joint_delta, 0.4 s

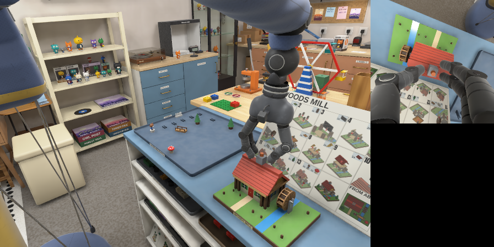R joints 94 91 -109 97 -77 2 0, 502 -784 166, -5 8 -100, -9 99 8, 32, tips 0 -28 177, 15 26 178, -15 27 178. Torso joints 851. Camera -47 -1036 544, 63 64 -43, 69 -72 -7

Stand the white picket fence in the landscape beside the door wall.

R505487534556476499538499t500500500i500500500m500500500
